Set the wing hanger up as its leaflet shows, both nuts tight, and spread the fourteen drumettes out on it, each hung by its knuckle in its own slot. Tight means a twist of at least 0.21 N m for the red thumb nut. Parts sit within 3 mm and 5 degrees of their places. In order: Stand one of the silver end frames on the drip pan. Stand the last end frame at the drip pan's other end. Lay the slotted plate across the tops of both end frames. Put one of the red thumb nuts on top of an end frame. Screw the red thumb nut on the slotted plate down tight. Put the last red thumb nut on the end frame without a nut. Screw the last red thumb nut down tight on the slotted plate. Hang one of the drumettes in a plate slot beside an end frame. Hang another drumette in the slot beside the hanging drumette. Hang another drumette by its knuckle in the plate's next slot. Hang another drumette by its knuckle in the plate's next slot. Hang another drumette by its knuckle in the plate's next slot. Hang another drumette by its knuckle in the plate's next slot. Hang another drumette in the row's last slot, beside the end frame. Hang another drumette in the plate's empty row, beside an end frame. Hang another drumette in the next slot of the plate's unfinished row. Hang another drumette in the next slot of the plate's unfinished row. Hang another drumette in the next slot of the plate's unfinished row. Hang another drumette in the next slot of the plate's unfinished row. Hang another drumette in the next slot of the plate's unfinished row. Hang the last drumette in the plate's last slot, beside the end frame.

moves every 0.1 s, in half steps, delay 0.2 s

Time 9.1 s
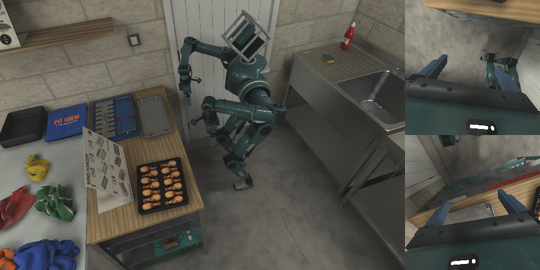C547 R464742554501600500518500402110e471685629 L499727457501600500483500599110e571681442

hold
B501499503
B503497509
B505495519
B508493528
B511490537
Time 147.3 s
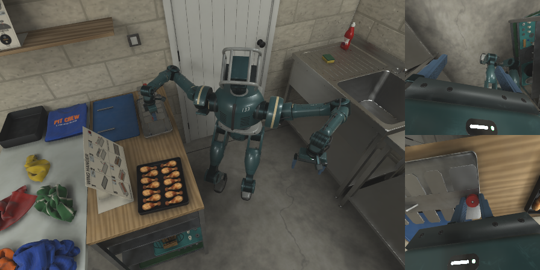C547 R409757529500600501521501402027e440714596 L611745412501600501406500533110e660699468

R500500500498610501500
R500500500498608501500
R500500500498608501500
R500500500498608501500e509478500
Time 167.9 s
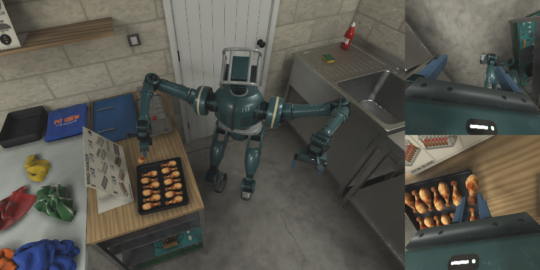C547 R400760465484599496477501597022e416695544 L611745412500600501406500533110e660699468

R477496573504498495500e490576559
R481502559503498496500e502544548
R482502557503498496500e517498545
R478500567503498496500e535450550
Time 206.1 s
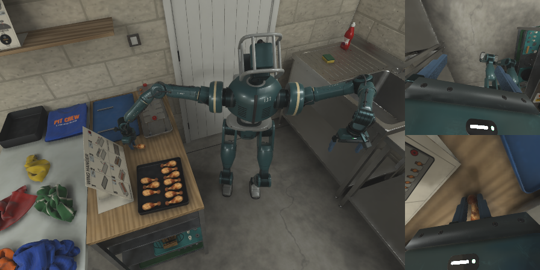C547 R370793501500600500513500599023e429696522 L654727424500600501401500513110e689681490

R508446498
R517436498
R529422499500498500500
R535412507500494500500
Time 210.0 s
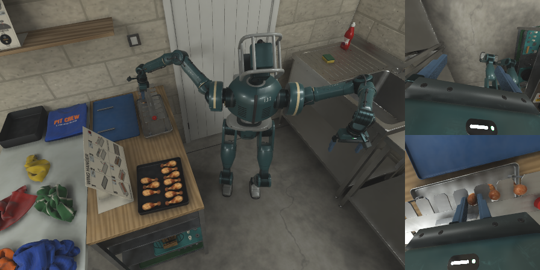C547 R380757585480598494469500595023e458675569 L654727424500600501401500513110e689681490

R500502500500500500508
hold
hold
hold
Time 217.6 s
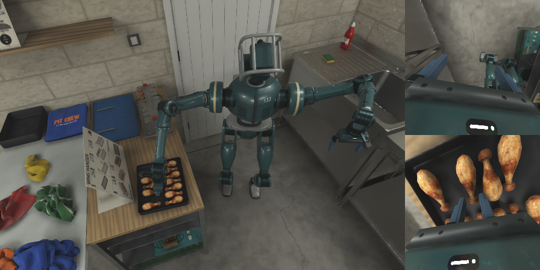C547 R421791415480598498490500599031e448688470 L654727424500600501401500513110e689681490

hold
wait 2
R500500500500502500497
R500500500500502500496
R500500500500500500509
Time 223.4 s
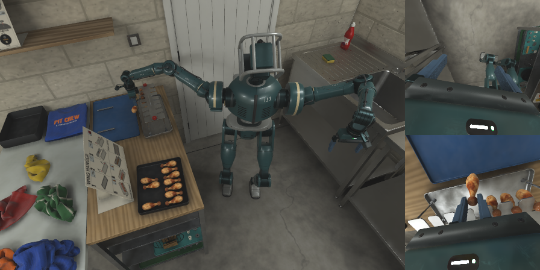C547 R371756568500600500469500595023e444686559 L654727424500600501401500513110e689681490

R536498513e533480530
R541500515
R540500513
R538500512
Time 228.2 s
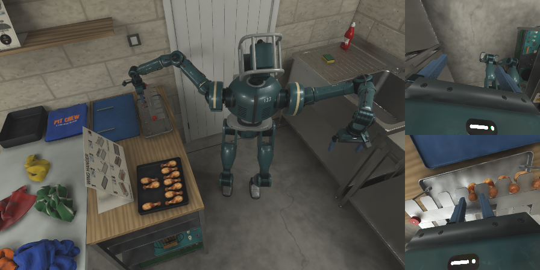C547 R383750572499600500469499595031e456676567 L654727424500600501401500513110e689681490

hold
B500500501
B500500511
B500500528
B500500545
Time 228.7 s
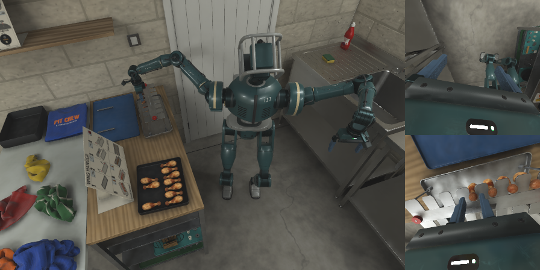C547 R382750571500600500468500595031e455676566 L654727425500600501401500512110e689681491

B500499554
B500499554
B500500544
B500500527
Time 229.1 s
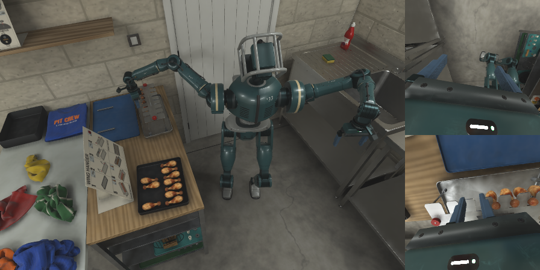C547 R377750547499600500456500590031e450676550 L666727438500600501400500499110e692681510

hold
hold
hold
hold
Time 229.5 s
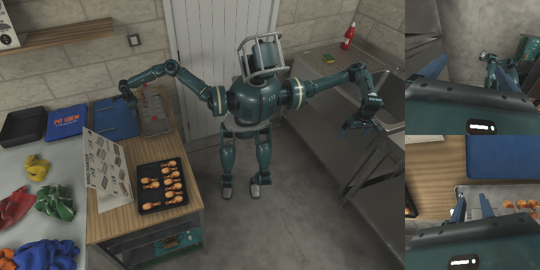C547 R376750534499600500450499586031e449676544 L672727445500600501400500492110e693681516

hold
hold
R506502481
R514504461498502501500
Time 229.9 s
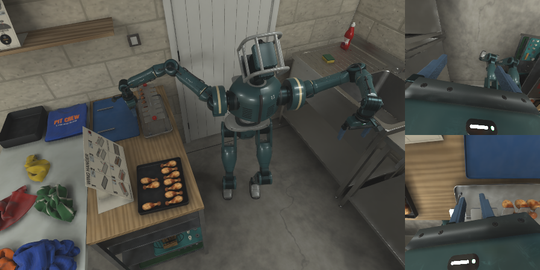C547 R376750534499600500450500587031e449676544 L671727445500600501400500492110e693681516

R520506443499502503500
R523506427499502503500
R531508408499504503500
R537512393497504504500
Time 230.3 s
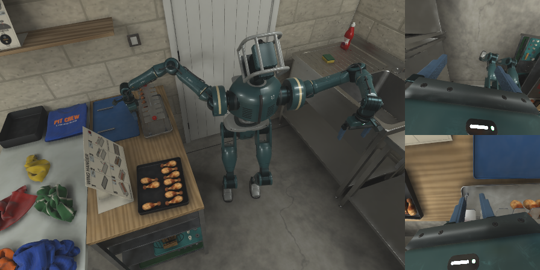C547 R380751523498600500451499587031e450672542 L671727445500600501400500492110e693681516

R540514385497504504500
R542516380497504504500
R543518377497504504500
R542518375496504505500e487490448
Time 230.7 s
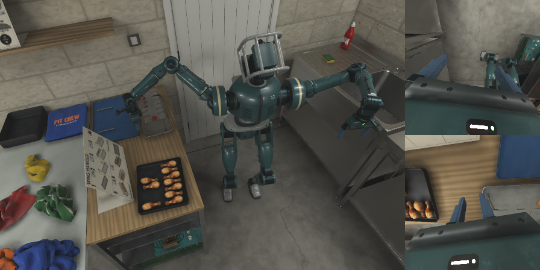C547 R388754499495600498454499589031e449666533 L671727445500600501400500492110e693681516

R541520378496506505500e484494443
R541520378497506504500e482498435
R543522377498506505500e483502428
R543524377496506506500
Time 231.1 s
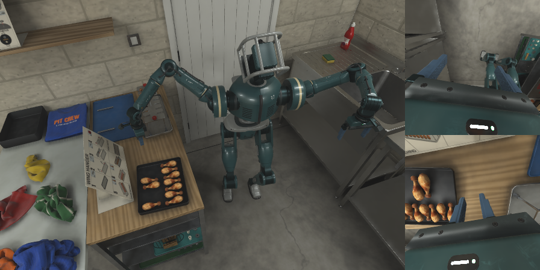C547 R397759472492600497457499590031e446664520 L671727445500600501400500492110e693681516

R542526380496506505500
R542528380496506505500
R542530380497506504500
R542532380498506505500
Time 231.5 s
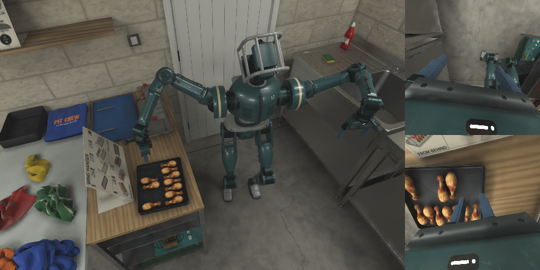C547 R407764446488599495462500592031e443667503 L671727445500600501400500492110e693681516

R542534380496508506500
R541534382496508506500
R538534390496506505500
R535534401496506505500
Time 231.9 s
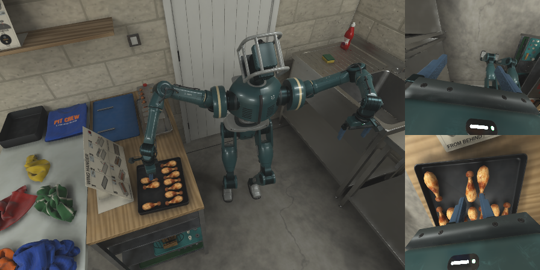C547 R416772420484599495467499594031e442675483 L671727445500600501400500492110e693681516

R529530416497506504500
R524526429497504504500
R520520447497502504500
R514512461
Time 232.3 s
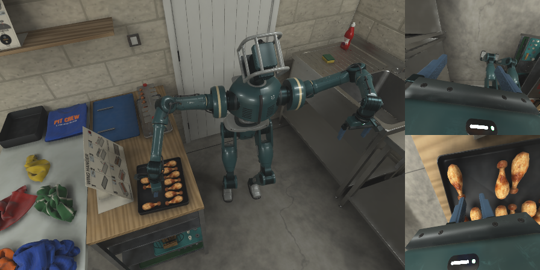C547 R422779402481598495471499596031e447682465 L671727445500600501400500492110e693681516

R507504478498502501500
hold
hold
hold
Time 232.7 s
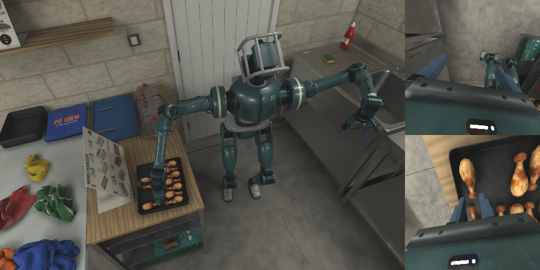C547 R424781397480598494472500596031e450684460 L671727445500600501400500492110e693681516

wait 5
R498500501
hold
hold
hold
R498518501
R497536499
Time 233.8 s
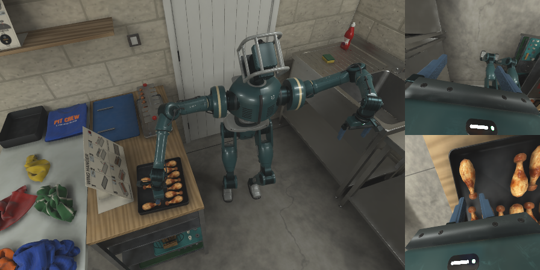C547 R424781397480598494472500596031e450684461 L671727445500600501400500492110e693681516

R497544499
R499540498
R500530500
R500520500
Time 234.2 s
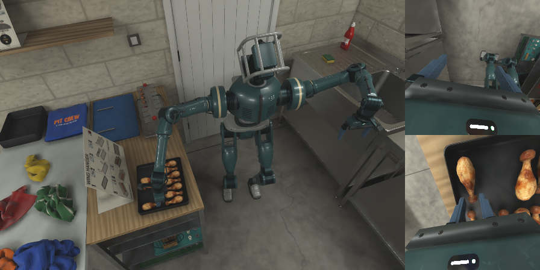C547 R424789397480598494472500596031e450689458 L671727445500600501400500492110e693681516

R500510500
R500504500
hold
hold
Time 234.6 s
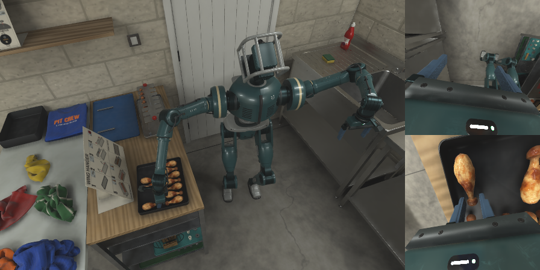C547 R424792397480598494472500596031e450690457 L671727445500600501400500492110e693681516

hold
R500500500500500500497
R500500500500500500496
hold
R500500500500500500497
hold
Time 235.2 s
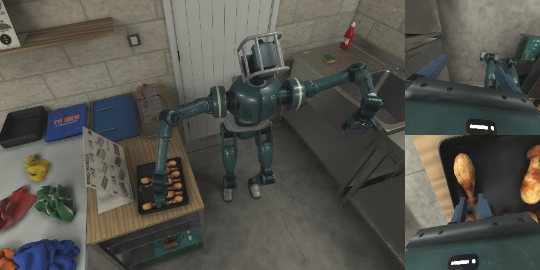C547 R424792397480598494472500596027e450690457 L671727445500600501400500492110e693681516

R500500500500500500497
hold
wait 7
R497484499
R496464500
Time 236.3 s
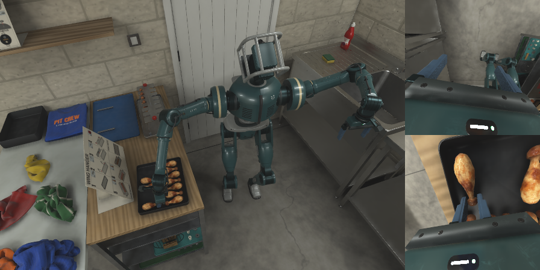C547 R424792397480598494472500596023e450690457 L671727445500600501400500492110e693681516

R490444498
R485432497500500500496
R471420497500500500509
R460412505502500499500
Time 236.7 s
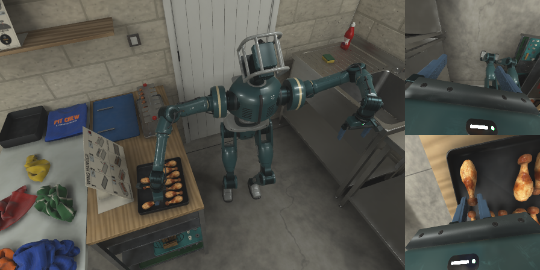C547 R422781397480598494472500596023e449685460 L671727445500600501400500492110e693681516

R462410535503500496500
R469416572502498495500
R470438599503498492500
R468464613503500492500
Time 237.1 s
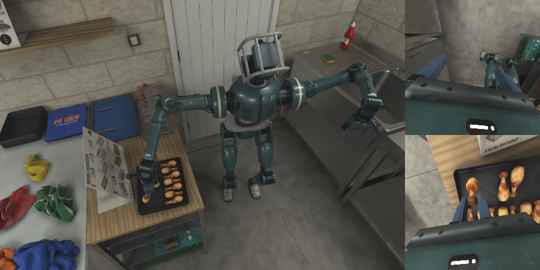C547 R414762404482598494471500596023e445678473 L671727445500600501400500492110e693681516

R467486620505500493500
R468496622505498493500
R468500622504498494500
R466502623504500494500
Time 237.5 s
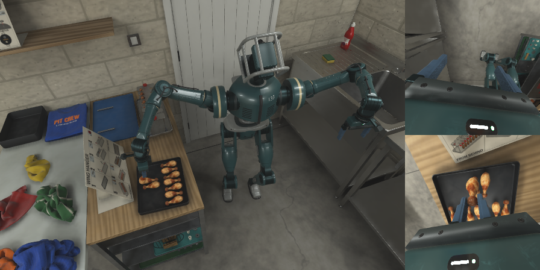C547 R407757428488599496470500596023e439674496 L671727445500600501400500492110e693681516

R466502626505500493500
R466500623504498491500
R466498623503498492500
R466498623504500494500
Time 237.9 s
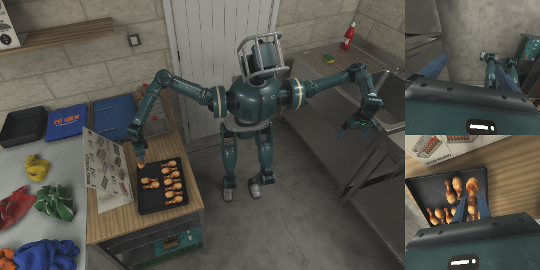C547 R400757454494600498469500595023e441670512 L671727445500600501400500492110e693681516

R466500623504500494500
R466500623504498494500
R466498621
R466498621501500497500
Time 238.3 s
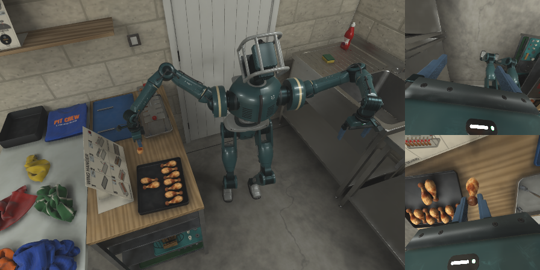C547 R393757481499600499469500595023e444669526 L671727445500600501400500492110e693681516

R466498621
R466500621
R465500619
R464500618
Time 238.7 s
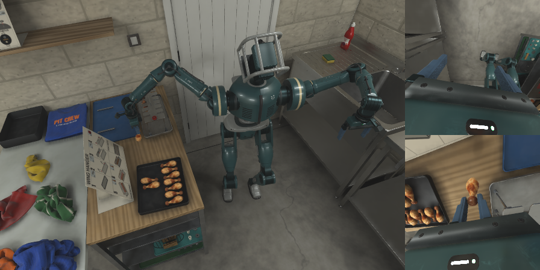C547 R386757507500600499469501595023e448671537 L671727445500600501400500492110e693681516

R465498619
R464498618
R466500609
R472500598
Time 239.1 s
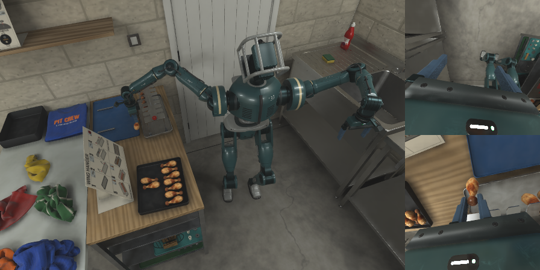C547 R378756533500600499469501595023e448677544 L671727445500600501400500492110e693681516

R484500582
R495500570
R502500553
R504498538
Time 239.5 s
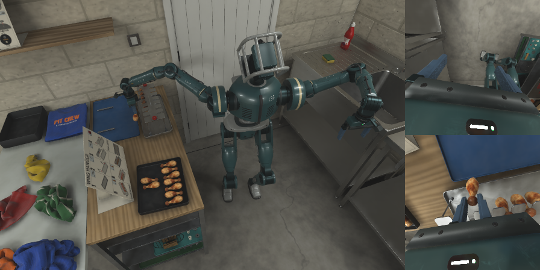C547 R374756551500600500468500595023e447684548 L671727445500600501400500492110e693681516

R502498521
hold
hold
hold
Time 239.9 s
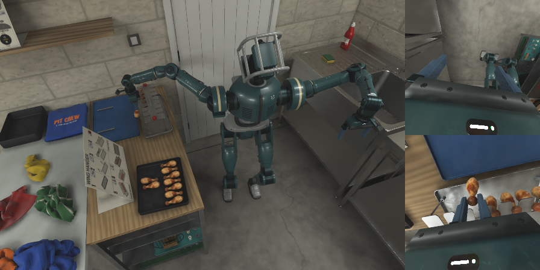C547 R374756556500600500469500595023e448685550 L671727445500600501400500492110e693681516

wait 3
R513500503
R526500507
R535498511
R540498513
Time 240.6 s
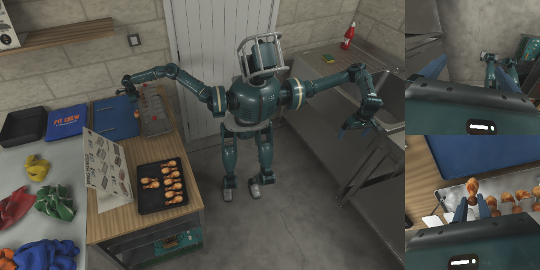C547 R376756557500600500468500595023e450683551 L671727445500600501400500492110e693681516

R540500513
R538500512e521460496
R530500510e508452476
R522500507e502462474
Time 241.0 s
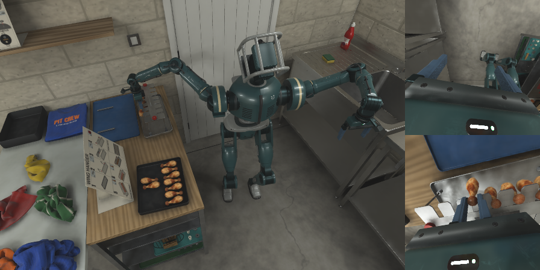C547 R384756559500600500468500595023e456677554 L671727445500600501400500492110e693681516

R511506503e498482483
R504510503e495496489
R500508500e495500494
R500506500500500500514
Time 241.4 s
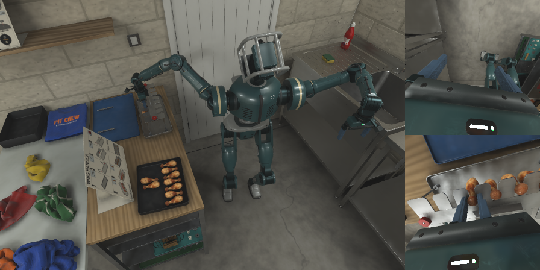C547 R388757561500600500469500595023e456672550 L671727445500600501400500492110e693681516

R500504500500500500508
R500502500
hold
hold
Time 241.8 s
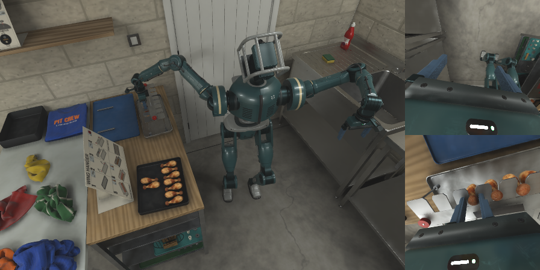C547 R389758561500600500469500595031e456672550 L672727445500600501400500492110e693681516

hold
hold
hold
R498502501500500500497
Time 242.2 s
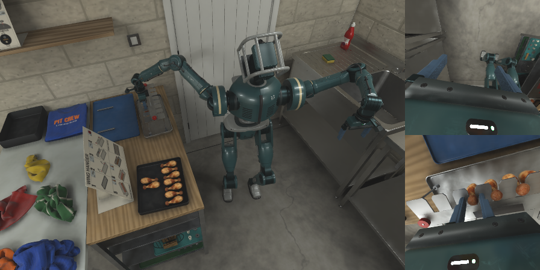C547 R388758561500600500469500595031e456672550 L672727445500600501400500492110e693681516

hold
R500502500500500500497
hold
R500502500500500500497
hold
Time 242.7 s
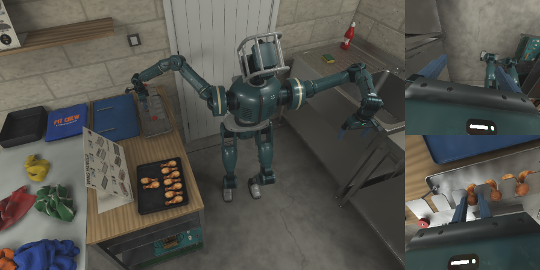C547 R388758561500600500469500595025e456672550 L671727445500600501400500492110e693681516

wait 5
R496502500
R494502501
hold
R497502499500498500508
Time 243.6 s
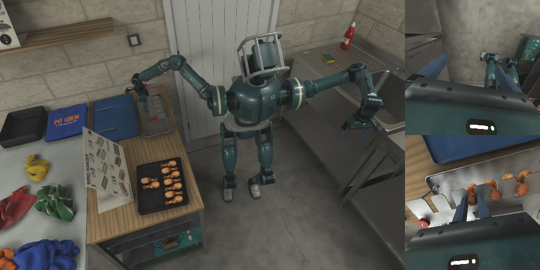C547 R388758561500600500469500595023e456672550 L672727445500600501400500492110e693681516

hold
R498502501500500500500
hold
hold
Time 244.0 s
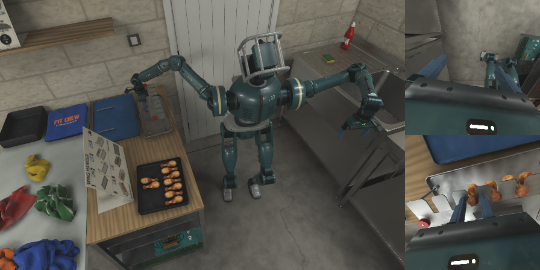C547 R388758561500600500468500595031e455672550 L672727445500600501400500492110e693681516

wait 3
R494484501
R488466495
R492458471
R499462445
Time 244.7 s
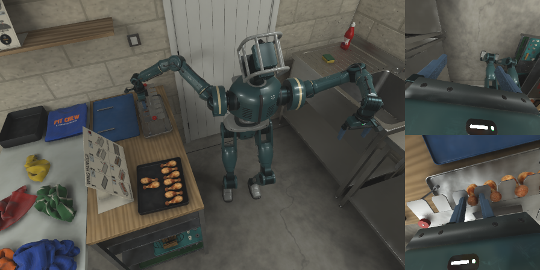C547 R387756561500600500469500595031e455671549 L671727445500600501400500492110e693681516

R506472416500502500500
R513480394
R517486379500502500500
R518486374
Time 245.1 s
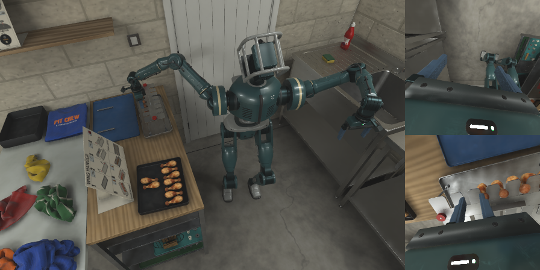C547 R387748547500600500469500595031e457663541 L671727445500600501400500492110e693681516

R519488371499502498500
R518490369499504498500
R517492370
R517494372498502501500
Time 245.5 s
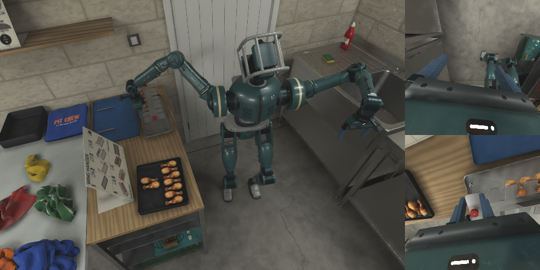C547 R391746520500600501471500596031e457655528 L671727445500600501400500492110e693681516

R517496372498504501500
R518500369
R518506369
R517508372500502500500
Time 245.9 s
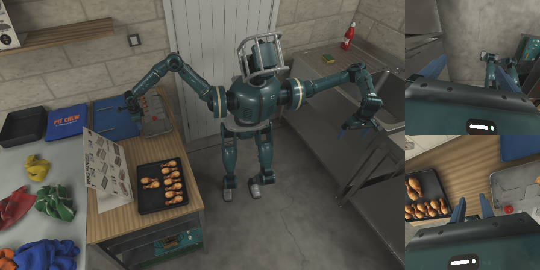C547 R395745492500600500474500596031e455653514 L671727445500600501400500492110e693681516

R516512373500504500500
R516520373497504499500
R514530374497504499500
R513538376498504501500
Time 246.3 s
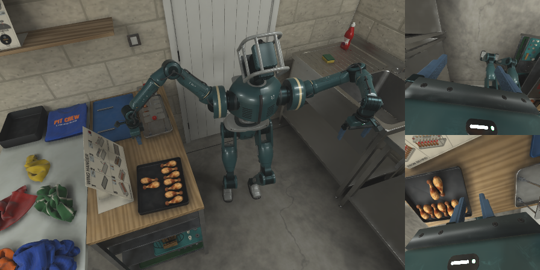C547 R399748460500600501476499597031e452656498 L672727445500600501400500492110e693681516

R511550382498504501500
R509564390498504501500
R504576408498504501500
R502582429498504501500
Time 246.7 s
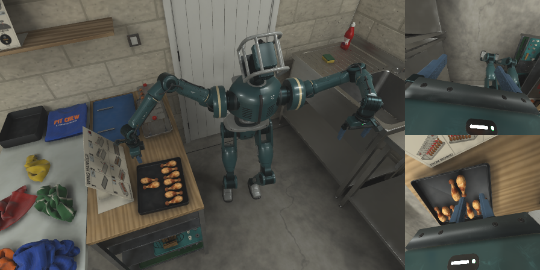C547 R401757438500600500478500598031e448666481 L672727445500600501400500492110e693681516

R500578453
R496570471498502501500
R495554482
R497540490
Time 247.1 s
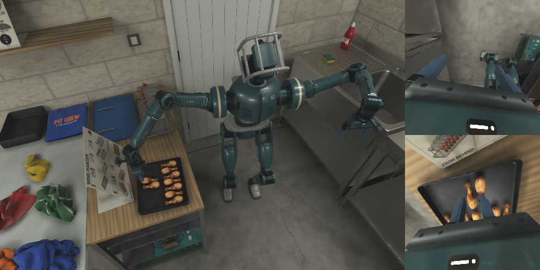C547 R402774425500600500481500598031e445680470 L671727445500600501400500492110e693681516

R497520495
hold
hold
hold
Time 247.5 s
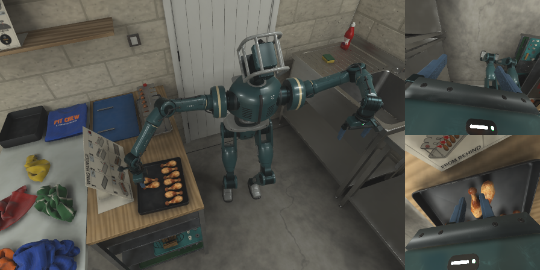C547 R402781423500600500481500598031e444684469 L671727445500600501400500492110e693681516

hold
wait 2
R502520499
R504540498
R501548497
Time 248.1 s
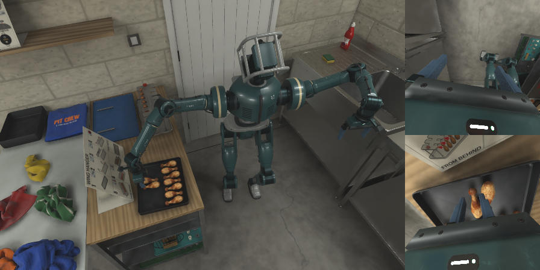C547 R402784423500600500481500598031e444685468 L672727445500600501400500492110e693681516

R499542498
R500532500
R500522500
R500510500
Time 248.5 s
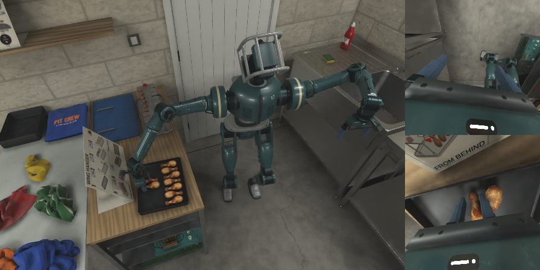C547 R402791422500600500481500598031e443691466 L671727445500600501400500492110e693681516

R500504500
hold
hold
hold
R500500500500500500497
